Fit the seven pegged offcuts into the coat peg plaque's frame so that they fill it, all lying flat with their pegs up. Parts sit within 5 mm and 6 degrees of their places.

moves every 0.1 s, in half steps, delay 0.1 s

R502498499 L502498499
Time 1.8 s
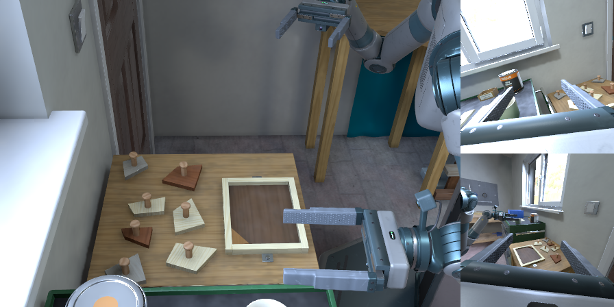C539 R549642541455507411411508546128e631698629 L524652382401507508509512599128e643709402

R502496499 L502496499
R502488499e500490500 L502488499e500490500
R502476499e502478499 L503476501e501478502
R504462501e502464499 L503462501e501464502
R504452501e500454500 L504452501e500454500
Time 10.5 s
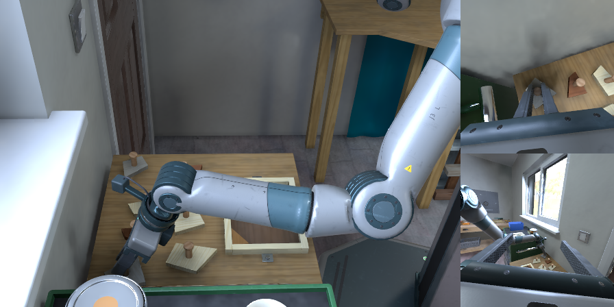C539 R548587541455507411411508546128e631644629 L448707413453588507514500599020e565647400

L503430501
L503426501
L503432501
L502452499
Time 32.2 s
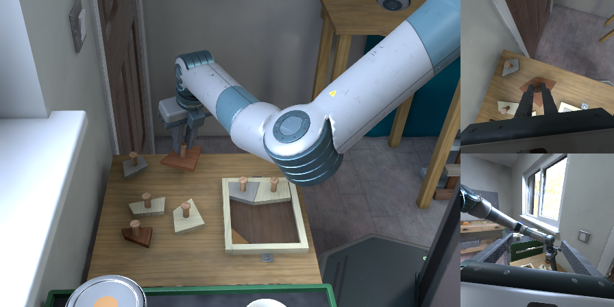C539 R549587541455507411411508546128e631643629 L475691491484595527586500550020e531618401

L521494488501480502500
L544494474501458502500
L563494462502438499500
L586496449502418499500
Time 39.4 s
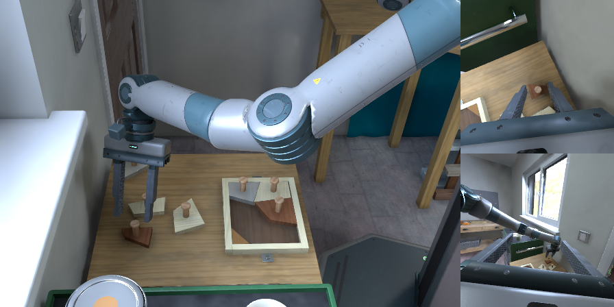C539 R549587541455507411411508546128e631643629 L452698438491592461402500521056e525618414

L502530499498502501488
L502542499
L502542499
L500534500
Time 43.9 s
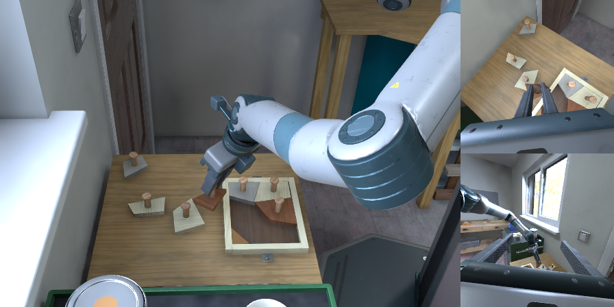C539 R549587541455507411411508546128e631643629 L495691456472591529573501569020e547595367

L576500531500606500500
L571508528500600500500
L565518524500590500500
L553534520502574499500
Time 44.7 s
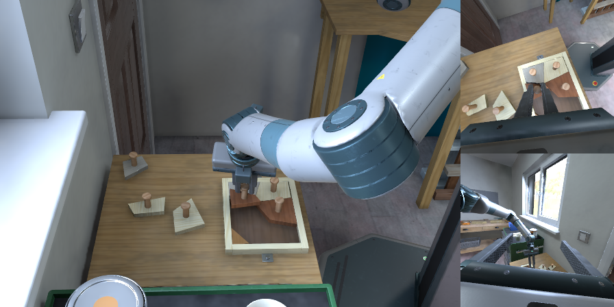C539 R548587541455507411411508546128e631643629 L513699463505591541599500487020e543594370

hold
hold
hold
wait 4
L502502499502500499500
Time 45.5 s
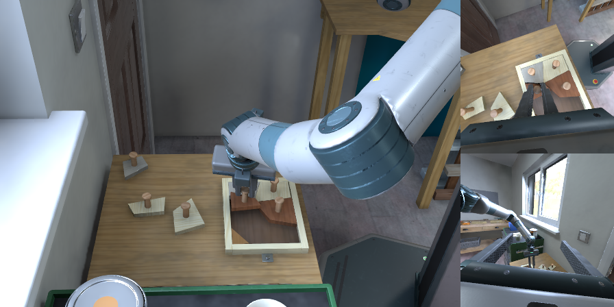C539 R548587541455507411411508546128e631643629 L513701463506591540599500485020e542595371

L502506499
L502510499
L503510501
L503512501
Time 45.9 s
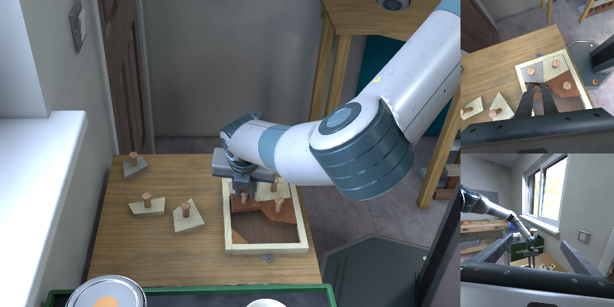C539 R549587541455507411411508546128e631643629 L513702463506591541599500485020e542595371

L501510504
L501510504
L499508504
L499508504
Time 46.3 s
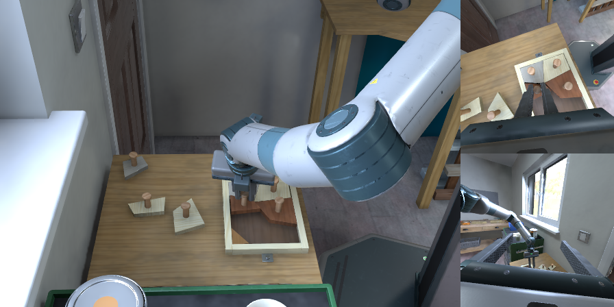C539 R549587541455507411411508546128e631643629 L513704463506591541599500485020e542597372

L498506507500500500500
L498504507
L500502506
L501500504
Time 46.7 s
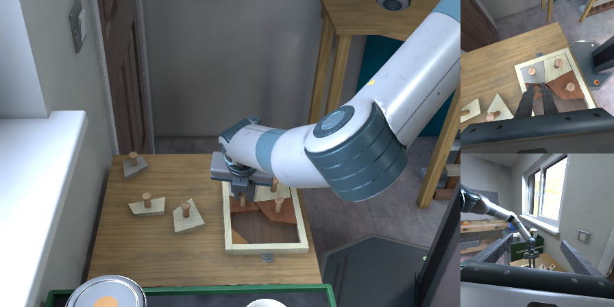C539 R549587541455507411411508546128e631643629 L512706464506591541599500485020e541598373

hold
hold
L503498501500500500518
hold
hold
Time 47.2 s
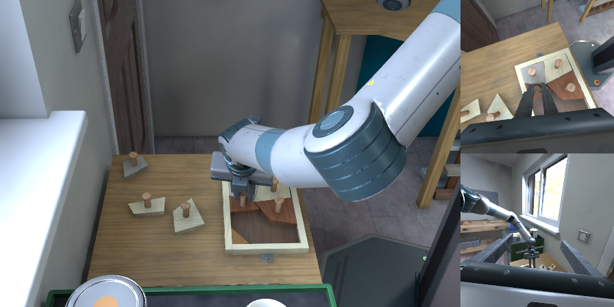C539 R549587541455507411411508546128e631643629 L512706464506591541599500485020e541598373

hold
L502494499
L502486499
L500472500
L501456502
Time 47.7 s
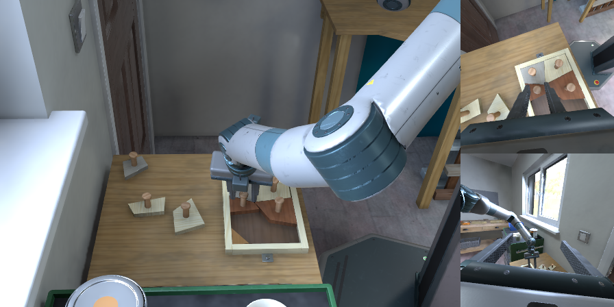C539 R549587541455507411411508546128e631643629 L512705464506591541599500485038e541598373

L493452504500492500500
L480460511500480500500
L458472521500460500500
L436484535500438500500
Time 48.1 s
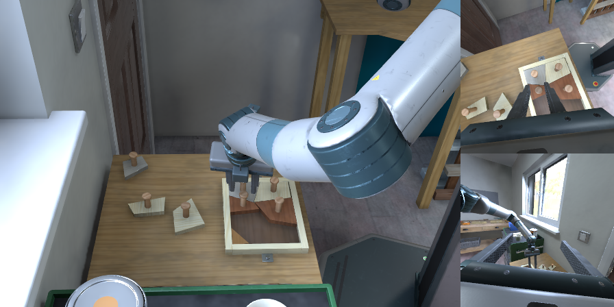C539 R549587541455507411411508546128e631643629 L512699465505591541599500487038e542595371

L414494544500420500505
L399496550500406500500e485558543
L393498552500398500512
L390498550500394500500
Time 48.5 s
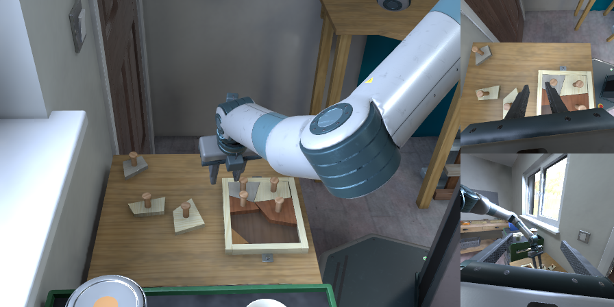C539 R548587541455507411411508546128e631643629 L498697471489591540596499529043e540599376

L388498551499392503506
L388496551499392503500
L388496551499392503500
L388496551498392501500e452564639
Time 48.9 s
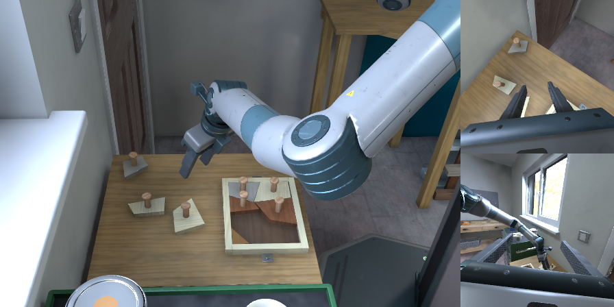C539 R549587541455507411411508546128e631643629 L480697480469592526563499578056e536612388

L390498550498392501500e448554657
L392496550498392501500e448542670
L396496548498394501500e451530684
L398496548498398501500
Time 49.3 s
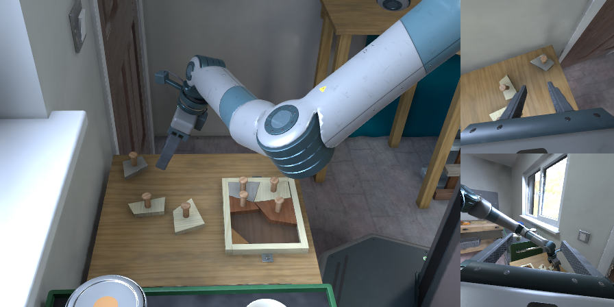C539 R548587541455507411411508546128e631643629 L462697489461592504507499600056e528621412

L411498543498408501500e456490686
L428498535498424501500e459470664
L450498526498444501500e469464627
L471498514499466503500e479472581
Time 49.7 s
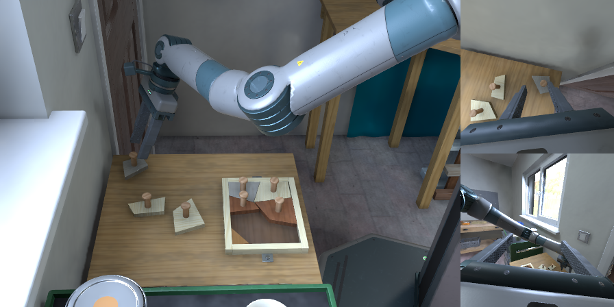C539 R548587541455507411411508546128e631643629 L446698496465592483454499589056e521621441

L487500505499482503500e488480546
hold
hold
hold
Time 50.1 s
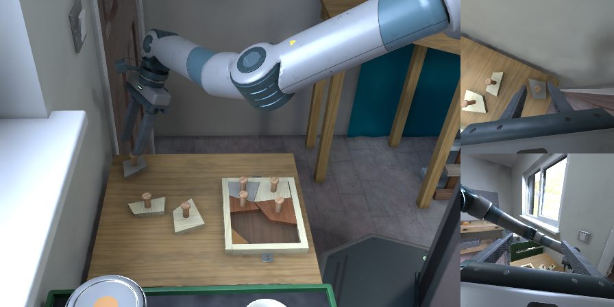C539 R549587541455507411411508546128e631643629 L442698498468592477441500581056e519618451

L502498499
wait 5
L501498497
L501498496
hold
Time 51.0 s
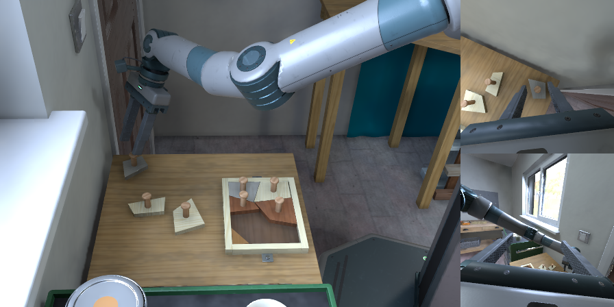C539 R549587541455507411411508546128e631643629 L442698498467592477441500581056e519617451

hold
hold
hold
L503514497
L503530497500500500488
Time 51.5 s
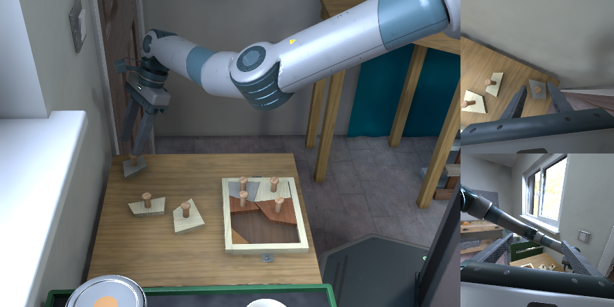C539 R549587541455507411411508546128e631643629 L441698498467592477441500581056e519617451

L505542496
L504542499
L504534499
L502524499
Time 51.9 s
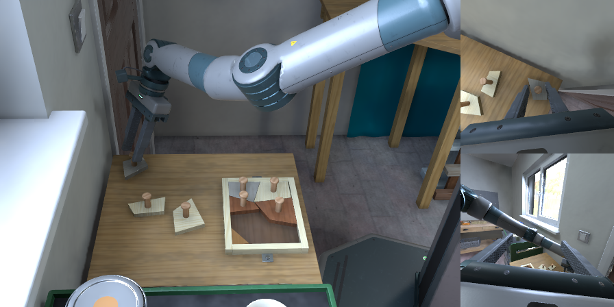C539 R549587541455507411411508546128e631643629 L442705498468592476441500581044e520619453

hold
L501504497500500500500
hold
L502498499500500500460
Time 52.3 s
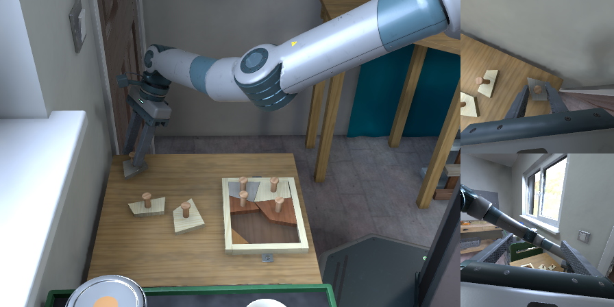C539 R549587541455507411411508546128e631643629 L442707498468592476441500581044e521620455

L502498499500500500460
L502498499500500500464
L503498497
L503496497
L503484497
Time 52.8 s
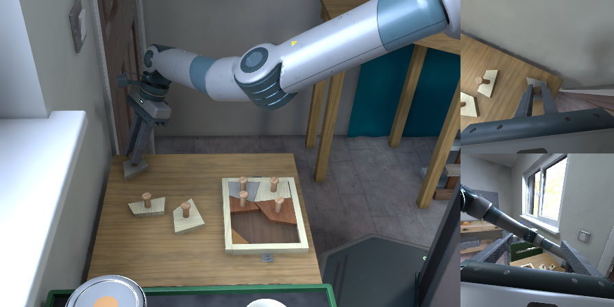C539 R549587541455507411411508546128e631643629 L442707498468592476441500581020e521620455

L501468497
L502446499
L502430499
L502426499
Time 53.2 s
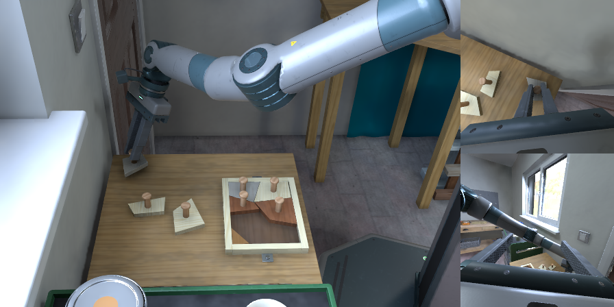C539 R549587541455507411411508546128e631643629 L442704498468592476441500581020e520619453

L501432497
L503454497
hold
hold
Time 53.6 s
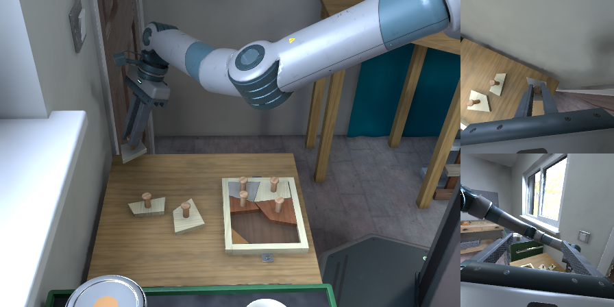C539 R549587541455507411411508546128e631643629 L442693498468592477441500581020e517616449

hold
hold
L512496492500506500500
L525494485500516500500
L551494470500532500500
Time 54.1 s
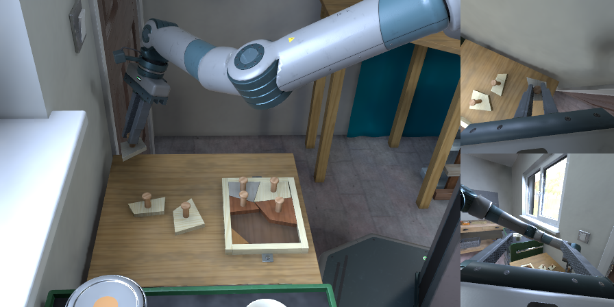C539 R549587541455507411411508546128e631643629 L442691498468592477442500581020e517615448

L576494455500548500500
L604496439500564500500
L623498428502576499500
L636500422501584497500
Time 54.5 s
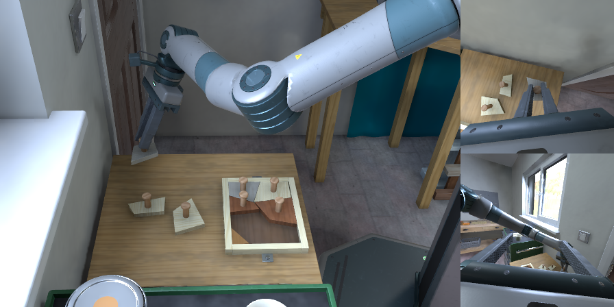C539 R549587541455507411411508545128e631643629 L452691492462591484462500593020e520617429

L642500420501586497500
L644500421499588498500
L644500421499588498500e575442337
L645500423501588497500e577428349
